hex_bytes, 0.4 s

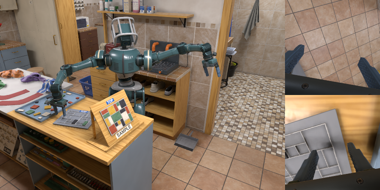R -616 840 1408, 1 100 0, -95 1 30, 60. L 520 573 1515, 34 93 -14, 43 -28 -86, 110. Base. Camera 1756, 0 44 90, 100 0 0

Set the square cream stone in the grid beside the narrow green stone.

767CA07FC7EC7F987666B800800800800800800000800800800
